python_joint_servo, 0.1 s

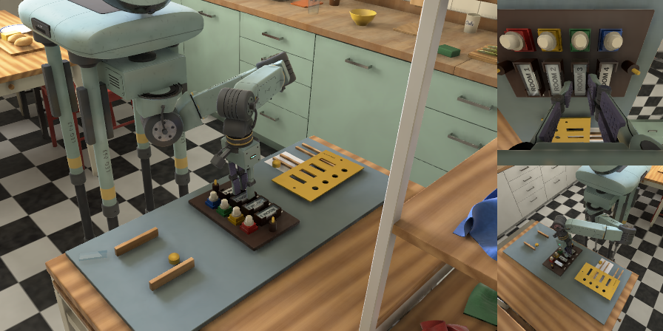R joints -65 109 68 125 65 103 25, 573 14 67, 0 13 -99, -100 0 0, 26. Torso joints 569. Base. Camera 1330 -679 770, -62 58 -53, 67 74 1
arm.servo_j([-1.142, 1.906, 1.186, 2.184, 1.128, 1.791, 0.444])
arm.gripper.move(0.026)
torso.move(0.569)
base.move(0.000, 0.000, 0.000)

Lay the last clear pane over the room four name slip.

arm.servo_j([-1.140, 1.913, 1.177, 2.176, 1.119, 1.798, 0.446])
arm.gripper.move(0.034)
